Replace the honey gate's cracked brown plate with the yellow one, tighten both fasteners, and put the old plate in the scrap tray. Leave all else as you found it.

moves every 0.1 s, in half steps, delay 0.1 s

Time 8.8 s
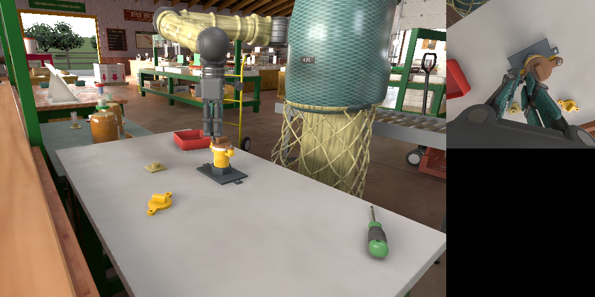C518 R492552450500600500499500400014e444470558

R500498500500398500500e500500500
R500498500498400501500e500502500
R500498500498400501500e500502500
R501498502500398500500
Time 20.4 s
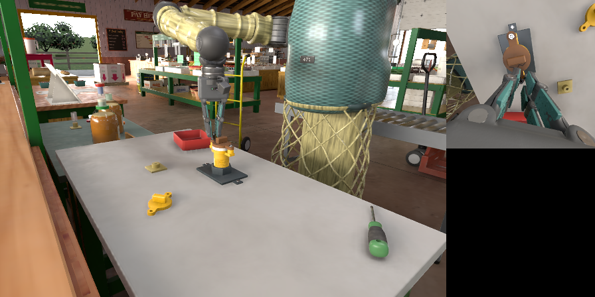C518 R492551450501600500403501475014e444466557

R500500500500398500500e500502500
R500500500500398500500e501504497
R500498500498396501500e500502500
R500498500498396501500e500502500
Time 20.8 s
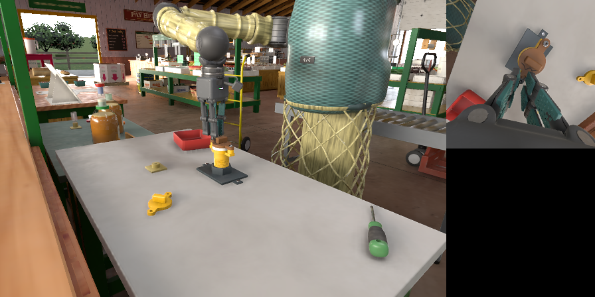C518 R492551450501600500448501415014e444467557

R500498500498396501500e500502500
R502500499500396500500e501504497
R502500499500398500500e501506497
R502500499498398501500e500502500
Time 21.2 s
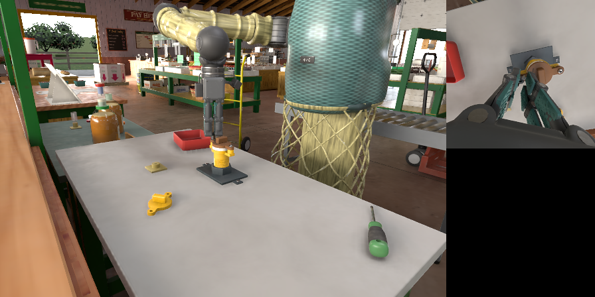C518 R492551450501600500523500403014e444467557

R500498500498396501500e500502500
R501498502500396500500e500502500
R500498500500398500500e500502500
R500500500500398500500e500502500
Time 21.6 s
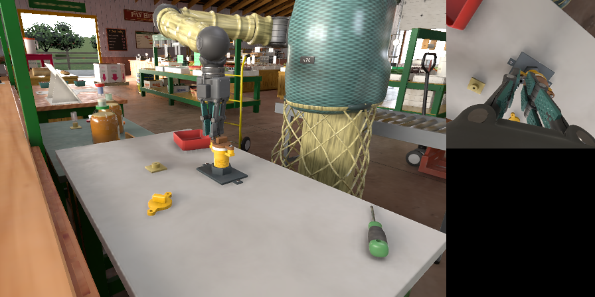C518 R492551450500600500584500446014e444468558

R500500500500398500500e500502500
R500494500500428500500
R500482500500494500500e499492503
R502476499500552500500e499490503
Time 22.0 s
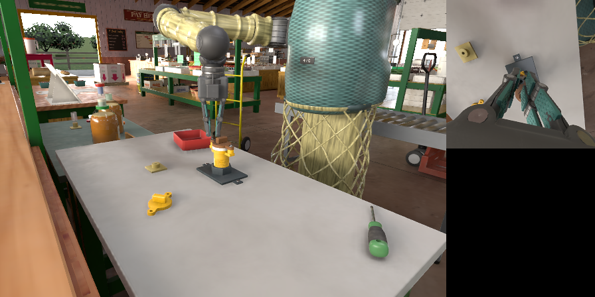C518 R492550450500600501600500501014e444468558

R503486501500584500500e499492503
R500498500500596500500e499496503
R500502500500602500500e500500500
R500500500500602500500
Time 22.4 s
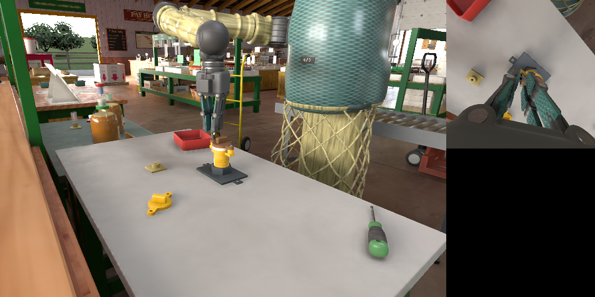C518 R492548450500600500582500442014e444466558

R502500499500602500500e500494500
R502498499500602500500e500500500
R500500500502602499500
R500500500502600499500e503494496
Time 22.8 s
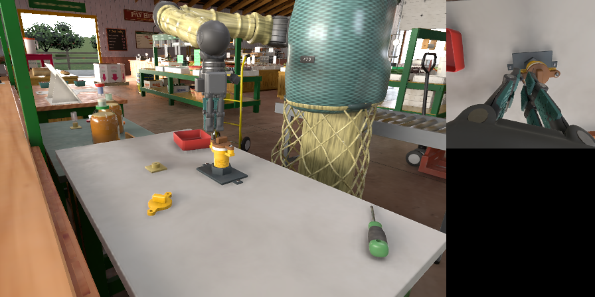C518 R492548450500600500519500402014e444466558

R502498499500602500500e500498500
R503500501500602500500
R500500500500602500500e499494503
R500500500502600499500e500500500
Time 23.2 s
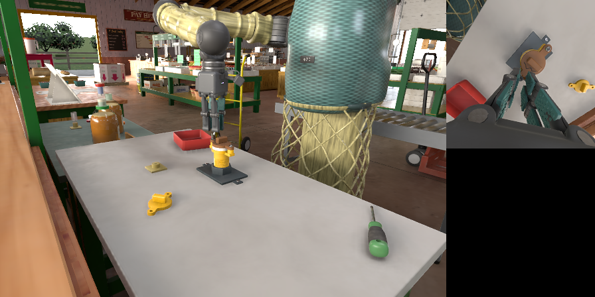C518 R492548450500600500446500416014e444464558

R500498500502600499500e500498500
R500498500500602500500
R503500501500602500500e503494496
R502498499500602500500e500500500
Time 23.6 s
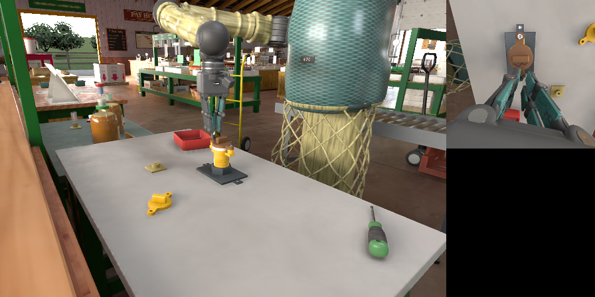C518 R492548450500600500403500476014e444463557

R500502500502602499500
R500500500502602499500e503492496
R502500499500600500500e499496503
R500500500500600500500e499496503
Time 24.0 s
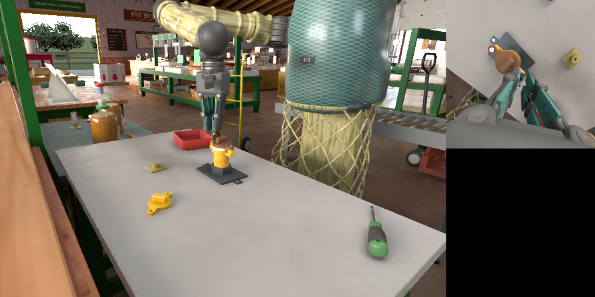C518 R492548450500600500413500550014e445462557

R498498501500602500500e503492496
R500500500500602500500e502490499
R502498499500602500500e502490499
R502498499502602499500e503494496
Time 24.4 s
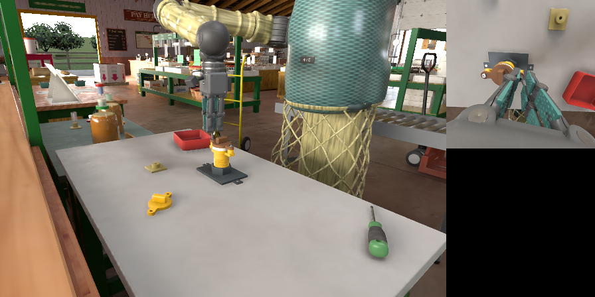C518 R492548450500600500471500596014e445460557

R500504500502590499500
R500516500500562500500e502504495
R503522501500532500500
R503516501500512500500
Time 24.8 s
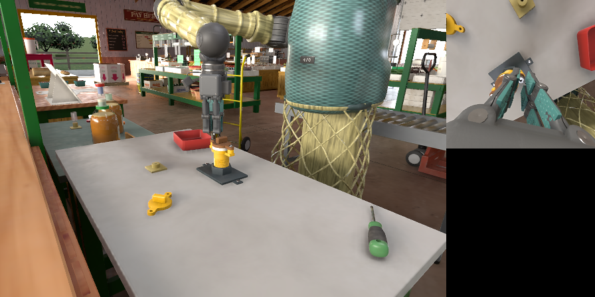C518 R492550450500600500527500596014e445459556

hold
hold
hold
hold
R500498500500456500500e497506504
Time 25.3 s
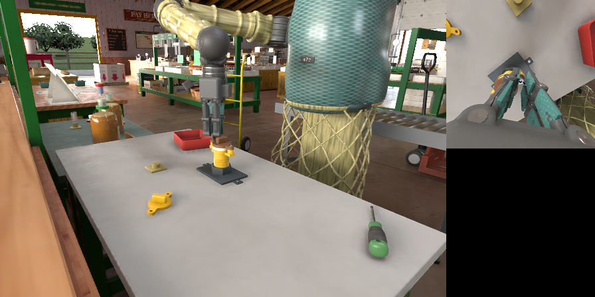C518 R492551450500600500530500595014e445460556

R500498500500412500500
R500500500498396501500e497508504
R500500500498396501500
R500500500500396500500e497510504
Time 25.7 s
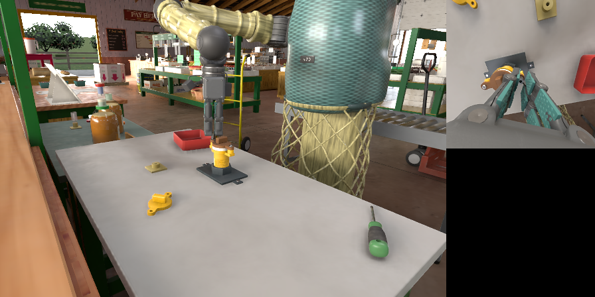C518 R492551450500600500479500598014e445461556

R500500500500394500500
R500500500500394500500e497510504
R502498499500396500500e497510504
R500500500500396500500e501508497
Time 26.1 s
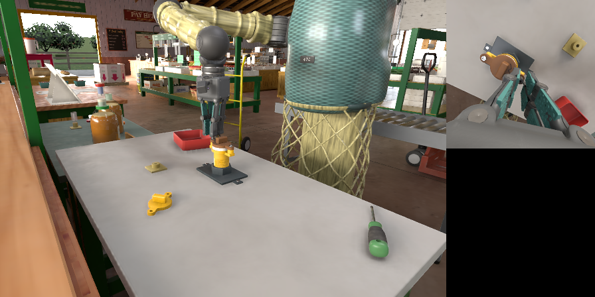C518 R492551450500600500416500554014e445463557

R500500500498398501500e500504500
R500500500498398501500e500502500
R500500500498396501500e501506497
R500500500501396502500e501506497
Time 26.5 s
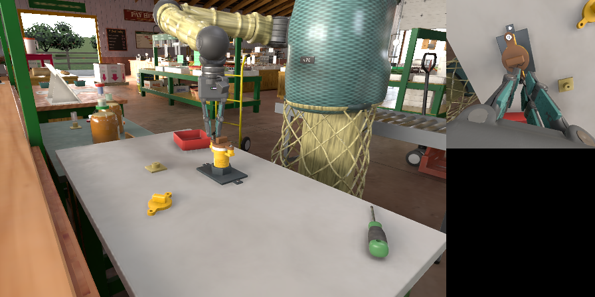C518 R492551450501600500402501480014e444464557

R500500500501396502500e501506497
R502500499498394501500e497506504
R500498500498394501500e497504506
R501500502500396500500e500502500
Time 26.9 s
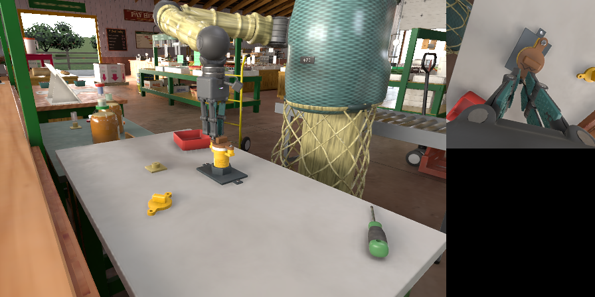C518 R492551450500600500445500417014e444465557

R500500500500396500500e500504500
R502500499500396500500e500502500
R500500500500396500500e497506504
R500500500498398501500e500504500
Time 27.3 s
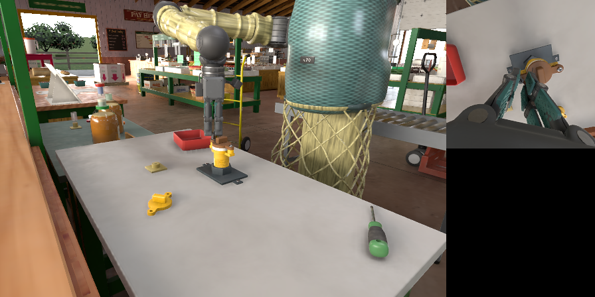C518 R492551450500600500519500402014e444466557

R500500500498400501500e500502500
R500500500500400500500e501506497
R500498500500400500500e501504497
R500500500500400500500e500502500
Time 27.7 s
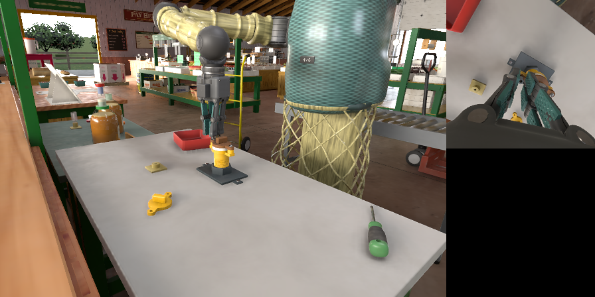C518 R492551450500600500581500442014e444467558

R500492500498430501500
R502480499498496501500e498492505
R503478501500554500500e499494503
R502488499502586499500e500494500
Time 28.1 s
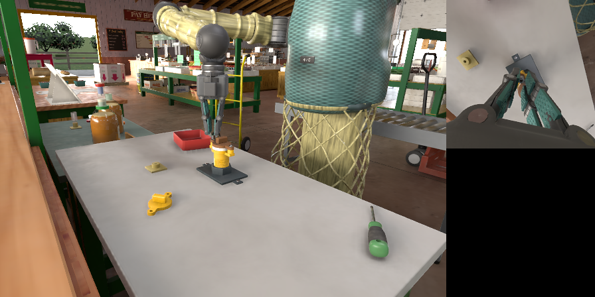C518 R492549450500600499598500482014e444466558

R499498498502598499500e503490496
R500502500500602500500e503494496
R503498501500604500500e499496503
R501496502500602500500e499494503
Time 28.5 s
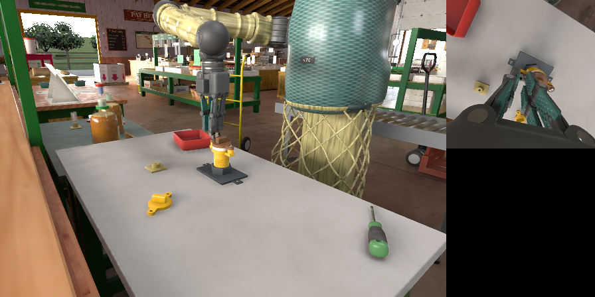C518 R492548450500600500564500423014e444465558

R500500500502602499500e500494500
R501502497502602499500e500494500
R502500499500604500500e503492496
R501500502500604500500e502492499
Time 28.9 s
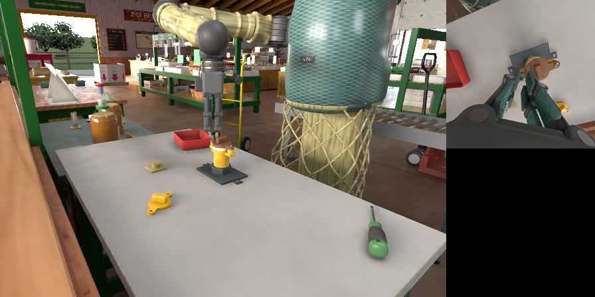C518 R492548450501600500492500400014e444464558

R500498500500604500500e499494503
R500498500500604500500e500498500
R502500499502602499500
R502500499502602499500e503492496
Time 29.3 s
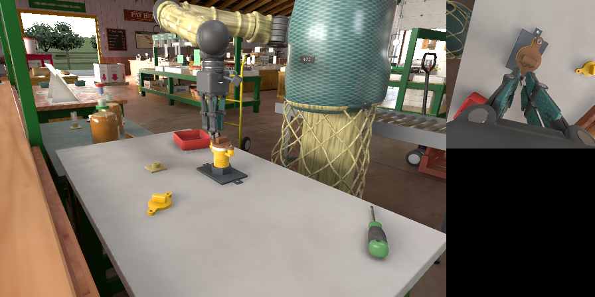C518 R492548450500600500425500434014e444462558

R500498500500602500500e499494503
R500500500500604500500e499496503
R500500500500604500500
R502500499500602500500e502490499
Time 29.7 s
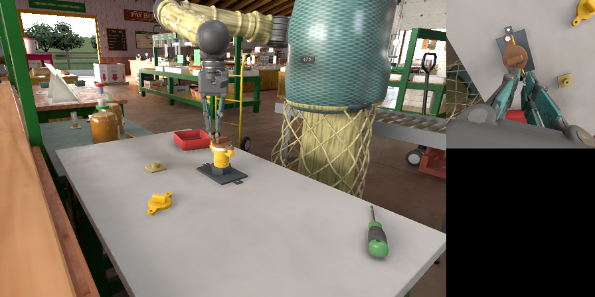C518 R492548450500600500400500505014e445461557

R502498499500604500500e499496503
R501500502502602499500
R500500500502604499500e502490499
R502500499500602500500e499494503
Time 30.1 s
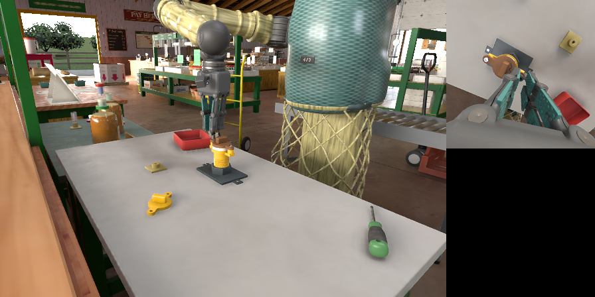C518 R492548450500600500432500574014e445458557

R502500499500602500500
R500498500500604500500e502490499
R500504500500588500500
R500518500500556500500
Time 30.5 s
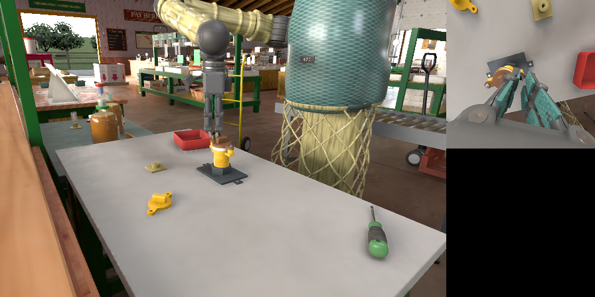C518 R492548450500600500503500600014e446457556

R500520500500526500500
R502512499500510500500
Re498508501
hold
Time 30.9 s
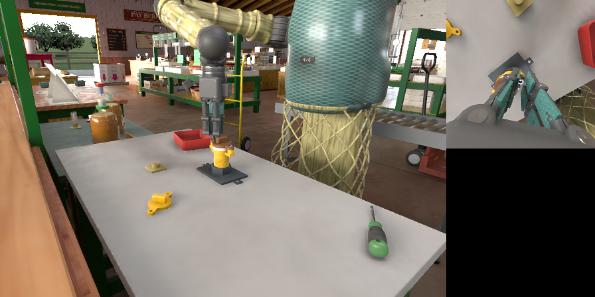C518 R492551450500600500530500595014e446457555

hold
R502500499499456498500e497508504
R503500501500412500500
R501502502500396500500e497508504
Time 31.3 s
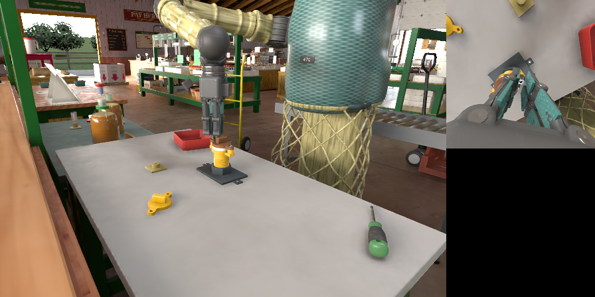C518 R492551450500600500518500598014e446458556

R500500500500394500500e498512501
R500500500498394501500e498512501
R500500500498394501500e497508504
R500500500500396500500e498510501
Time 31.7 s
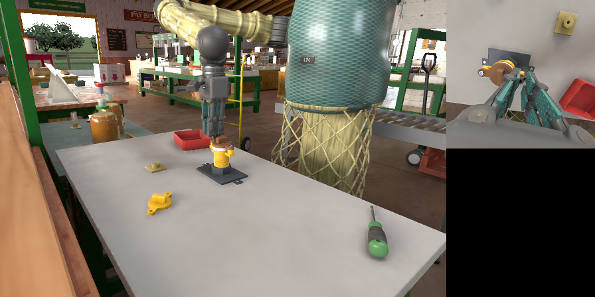C518 R492551450500600500443500582014e445460556

R500500500500394500500e497508504
R500500500498396501500e497506504
R500500500499396503500e497506504
R500500500499396503500
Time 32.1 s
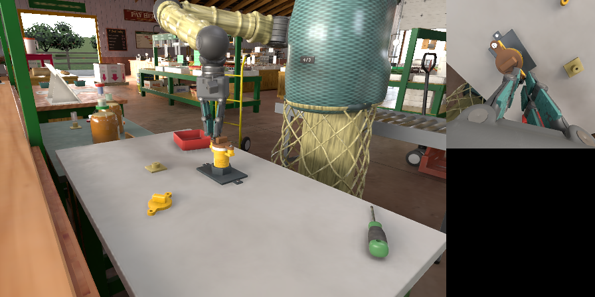C518 R492551450501600500402501518014e445462557

R502500499500394500500e500504500
R502500499500394500500e497510504
R500500500500394500500e497510504
R500500500498398501500e497508504
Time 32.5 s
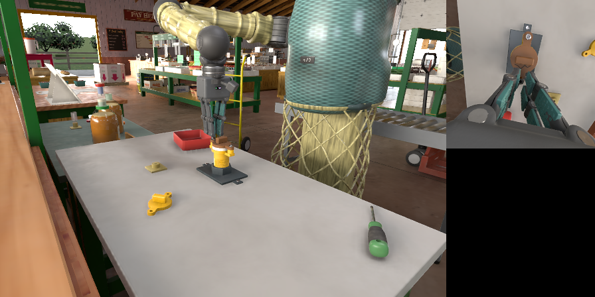C518 R492551450501600500418500443014e445463557

R500500500498398501500
R500500500499398503500e500502500
R500500500501396502500e497508504
R500500500500396500500e497508504
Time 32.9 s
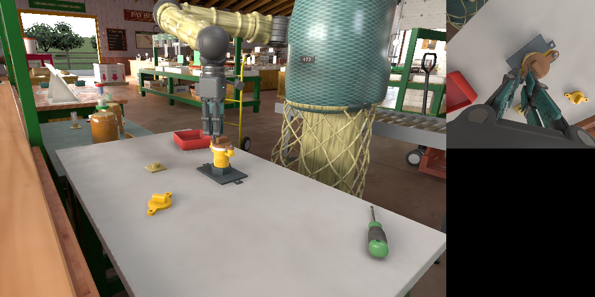C518 R492551450500600500481500402014e444464557

R500498500500398500500e500504500
R501498502498398501500e499502503
R502498499498396501500e500504500
R500498500500396500500e501506497
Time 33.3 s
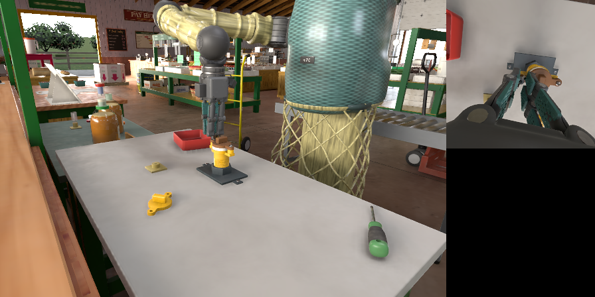C518 R492551450500600500554500416014e444465557

R500500500500400500500
R500500500500398500500e500502500
R500500500498398501500e497508504
R500492500498446501500
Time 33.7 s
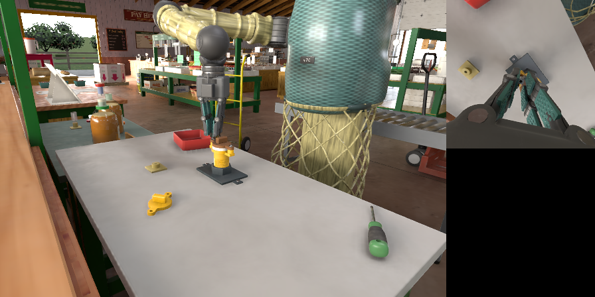C518 R492551450500600500597500477014e444466557

R500480500500514500500
R503478501502564499500e502488499
R502490499502590499500e499494503
R500500500500600500500e499496503
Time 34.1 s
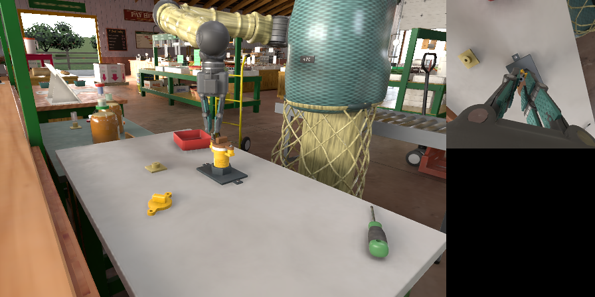C518 R492548450501600500598499480014e444464558

R500500500500602500500e503494496
R503500501502600499500e503494496
R502496499502602499500e500494500
R500498500500602500500
